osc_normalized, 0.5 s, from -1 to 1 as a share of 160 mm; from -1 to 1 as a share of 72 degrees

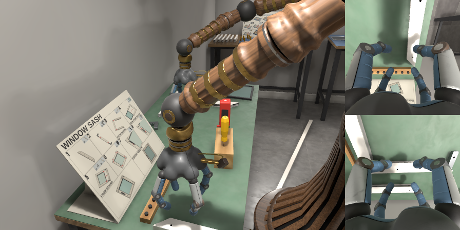R 706 67 77, 0 0 -100, 56 83 0, 84, tips 0 -52 179, 52 0 179, 0 52 179, -52 0 179. L 369 705 97, 0 -1 -100, -84 54 0, 85, tips 0 52 179, 52 0 179, 0 -52 179, -52 0 179. Base. Camera 83 1179 653, 48 -75 -46, -85 -52 -6

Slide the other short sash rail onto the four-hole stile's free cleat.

[0.000, 0.000, 0.000, 0.000, 0.000, 0.000, 0.14, 0.000, 0.000, 0.000, 0.000, 0.000, 0.000, 0.000, 0.000, 0.000, 0.000, 0.000, 0.000, -0.107, 0.181, -0.037, 0.000, 0.000, 0.000, 0.14, 0.000, 0.000, 0.000, 0.000, 0.000, 0.000, 0.000, 0.000, 0.000, 0.000, 0.000, 0.000, 0.000, 0.000, 0.000]
